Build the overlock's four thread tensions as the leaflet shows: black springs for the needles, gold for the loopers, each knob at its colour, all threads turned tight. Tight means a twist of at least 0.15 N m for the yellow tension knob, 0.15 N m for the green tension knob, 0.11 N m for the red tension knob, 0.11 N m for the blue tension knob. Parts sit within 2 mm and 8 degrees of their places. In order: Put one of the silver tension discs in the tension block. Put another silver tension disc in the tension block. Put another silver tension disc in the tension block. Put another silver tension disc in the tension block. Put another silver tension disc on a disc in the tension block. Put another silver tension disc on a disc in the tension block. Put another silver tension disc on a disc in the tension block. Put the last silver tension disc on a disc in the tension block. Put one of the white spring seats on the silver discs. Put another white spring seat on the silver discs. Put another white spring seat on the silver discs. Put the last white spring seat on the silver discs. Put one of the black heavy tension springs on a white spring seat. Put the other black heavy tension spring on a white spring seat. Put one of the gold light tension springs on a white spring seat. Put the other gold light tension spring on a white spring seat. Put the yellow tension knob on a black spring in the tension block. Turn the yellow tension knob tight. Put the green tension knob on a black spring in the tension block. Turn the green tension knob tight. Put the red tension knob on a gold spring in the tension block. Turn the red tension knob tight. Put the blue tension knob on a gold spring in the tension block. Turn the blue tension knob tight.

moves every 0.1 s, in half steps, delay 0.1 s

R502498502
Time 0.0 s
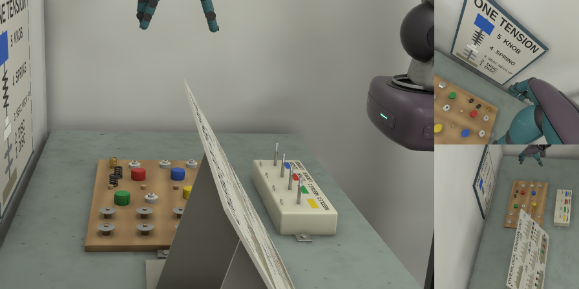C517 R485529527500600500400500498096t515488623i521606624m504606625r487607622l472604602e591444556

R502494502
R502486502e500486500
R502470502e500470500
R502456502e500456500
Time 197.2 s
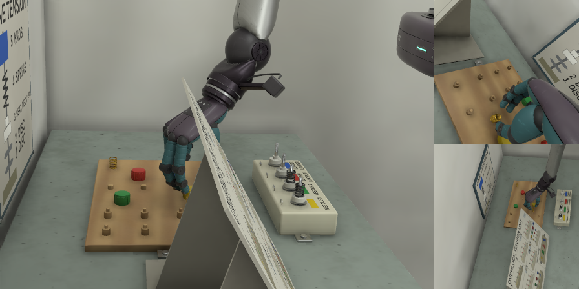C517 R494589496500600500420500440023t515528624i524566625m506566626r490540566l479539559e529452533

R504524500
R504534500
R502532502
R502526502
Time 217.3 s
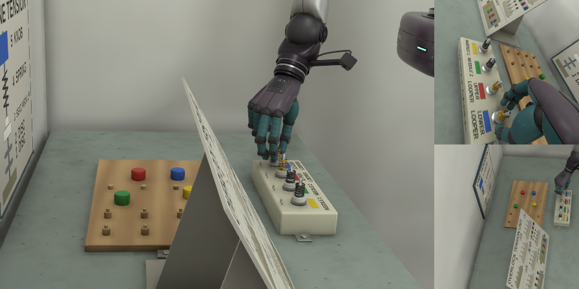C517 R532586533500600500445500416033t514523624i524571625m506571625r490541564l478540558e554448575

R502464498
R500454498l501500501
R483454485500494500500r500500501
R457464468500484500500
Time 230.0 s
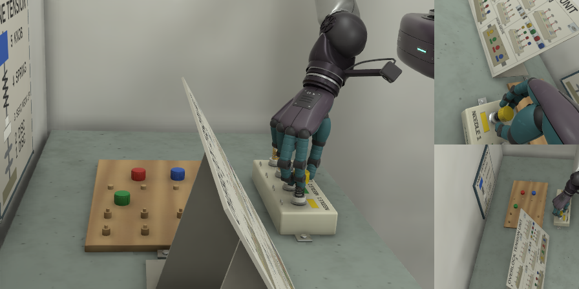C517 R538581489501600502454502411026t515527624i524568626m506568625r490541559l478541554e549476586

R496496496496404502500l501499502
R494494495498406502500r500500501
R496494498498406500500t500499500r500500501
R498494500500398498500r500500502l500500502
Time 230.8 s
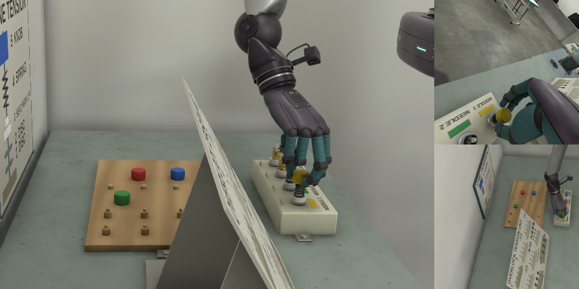C517 R537580489500600499574500433026t515526624i524567625m506567625r490541563l478540558e533444516

R502500500502364500500r500500502l500500501e543516285
R502500500502364500500e566522293
R502500502502364500500e589526303
R502502502502364500500l501499501e612530315
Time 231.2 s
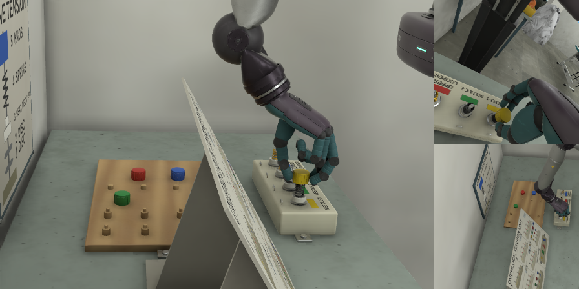C517 R537580488500600499599501511025t515527624i524567625m506567625r490540566l478540559e543447480

R504502502502366500500e633534329
R502500502502394500500e617530374
R502500504504438500500
hold
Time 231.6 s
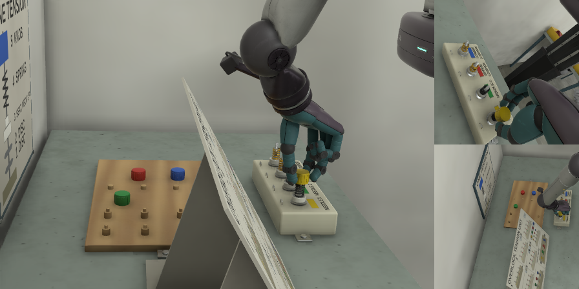C517 R538580488501600499570500571025t515527624i524567625m506567625r490540566l479539560e560450459

hold
hold
hold
hold
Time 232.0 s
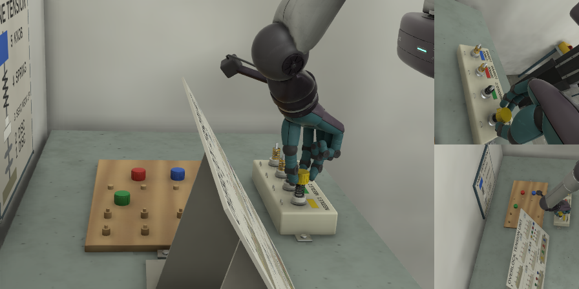C517 R537580488500600500562500578025t515527624i524567625m506567625r490540566l479539560e563452456

R504500502
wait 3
R502500504498508500500t500505500i500496500m500495500
R502500504500522500500e494510495
R502500504500560500500t499500500i500496500m500495500e491530485
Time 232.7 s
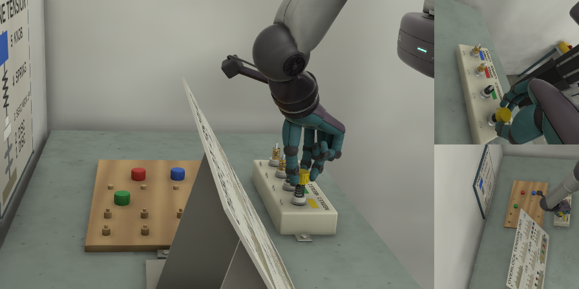C517 R537581488500600500564500576021t515528624i524565625m506564625r490540566l479539560e563452456

R502500502500596502500t500499500i500496501m500499500e479544488
R502500502500622502500t501505499i499500500m500498499
R500500502498632502500t502515496i499497498m500495497r500500498l500500498
R500500502498636500500t503523493i498493497m500491496r500500497
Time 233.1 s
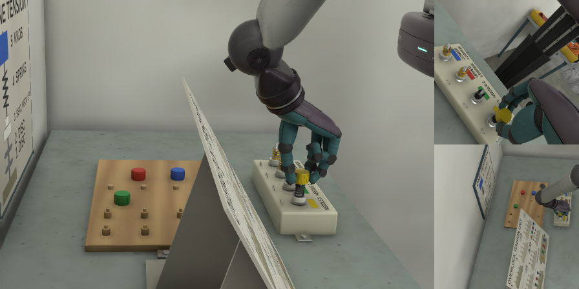C517 R538581489499600501596500529019t514528625i524562625m506562625r490540566l479539559e556457457

R502498504498636500500t504524492i499490497m499490496r500500497l501500497
R504498504498636500500t504522493r500500497e444488565
R504498502498636500500t505522493r500500497l501501498
R504498502498636500500r500500497l500500498
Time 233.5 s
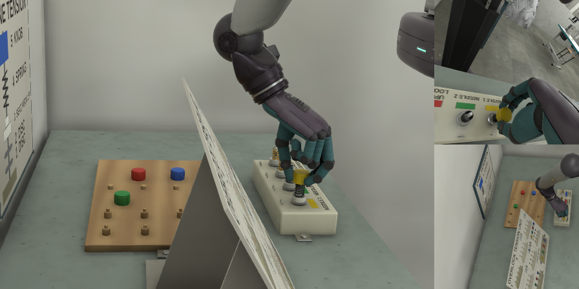C517 R537581488500600501586501448015t513531624i524562625m505561625r490540562l479539556e546455469

R504498502498636500500r500500497l500500498
R504498502498636500500e477476552
R504498502500636500500t505522492r500501497l500501498
R504498502500636500500
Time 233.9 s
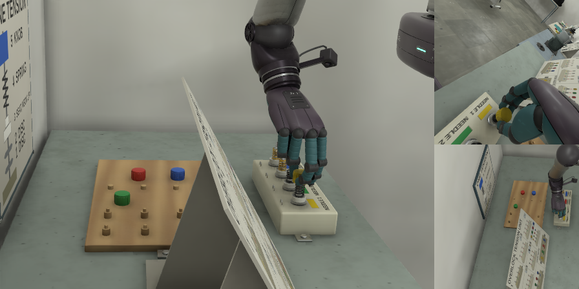C517 R537581488500600500529500404015t513531624i524562625m505560625r490540559l479539554e542452477

R504498500500634500500e501488512
R504498500500632500500r500501499l500501499
R504498500500628500500e528502456
R506500503500628500500e565512401
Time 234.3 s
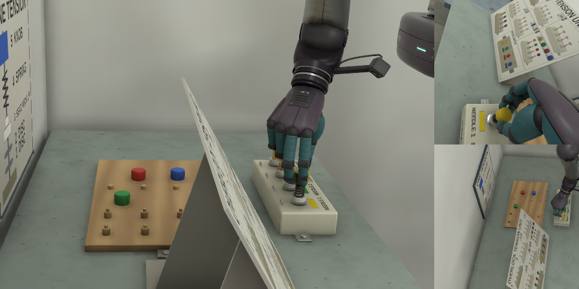C517 R537581489501600500441500419015t514530624i524561625m505560625r490541557l478541552e542449478

R504500502502630502500r499501499l500501499e619518356
R504498502502630502500e651506356
R502498502502628504500
R504498500500600502500
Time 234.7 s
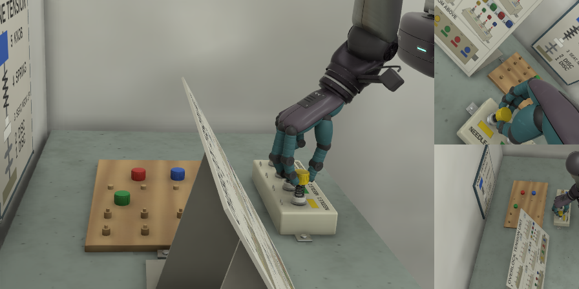C517 R537581489501600500403501476015t514531624i524562625m505560625r490542556l478542551e557451460

R504498498500558500500
Ri497490496r500501500
hold
hold
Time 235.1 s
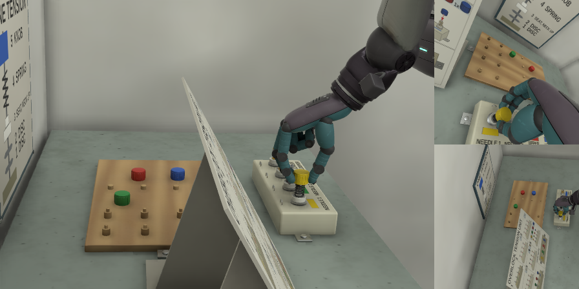C517 R537581489500600500402500520015t515531624i523562625m505560625r490543556l478542551e571448453

R502498500500498500500t503514496i499492498m501495498
R502498502500492500500t501507498i500496499m500498499
R502498502500480500500t500499500i501500500m499500500
R500498502500446500500t500498500i500502500m499502500e454518516
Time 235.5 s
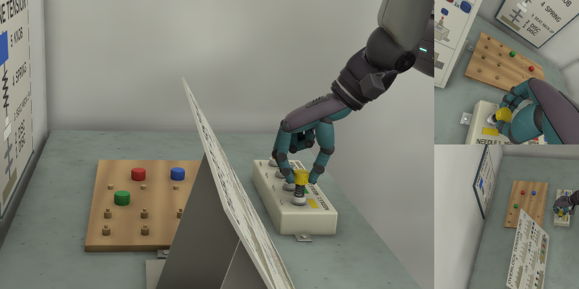C517 R537581489500600500401500517017t515530624i523563625m505561625r490543556l478542551e570449454

R500500502500410500500t500497500i499504500m500504500
R502500502498386500500
R504500502498376500500i500501500e410544538
R506500501496370498500i500499500
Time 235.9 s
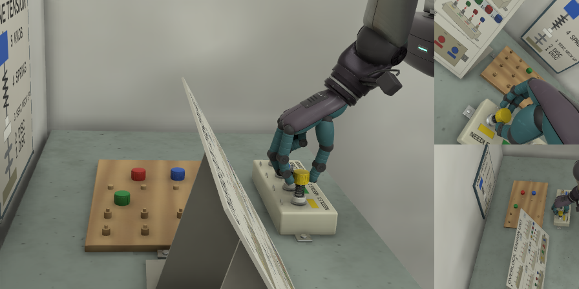C517 R537581489500600501404500473024t515527624i523567625m505564625r490543556l478542551e560453457

R506500501498368498500t499500500e444540525
R506498505498366498500
R503498506498364500500m500501500e476538500
R501498506498364500500
